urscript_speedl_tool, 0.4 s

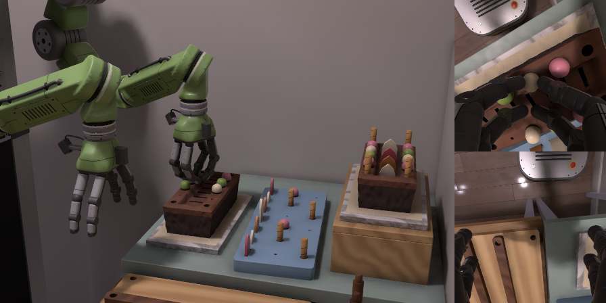R -232 470 1031, 0 100 0, 36 0 93, 126, tips 18 -74 147, 18 74 147, -18 74 147, -18 -74 147. L -72 485 1254, 0 100 0, 72 -1 69, 12, tips 18 15 145, 18 -13 145, -18 -9 144, -18 9 144. Base. Camera 587, 0 32 95, 100 0 0

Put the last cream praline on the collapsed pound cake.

speedl(in_tool([0.000, 0.000, 0.000, 0.00, 0.00, 0.00]), a=5) # right
rq_move(0) # right
set_thumb([0.000, 0.000, 0.000]) # right
set_index([0.000, 0.000, 0.000]) # right
set_middle([0.000, 0.000, 0.000]) # right
set_ring([0.000, 0.000, 0.000]) # right
speedl(in_tool([0.000, 0.000, -0.035, 0.00, 0.00, 0.00]), a=5) # left
rq_move(230) # left
set_thumb([0.000, 0.011, 0.001]) # left
set_index([0.000, -0.017, 0.004]) # left
set_middle([0.000, 0.000, 0.000]) # left
set_ring([0.000, 0.002, 0.000]) # left
set_base([0.000, 0.000, 0.000])
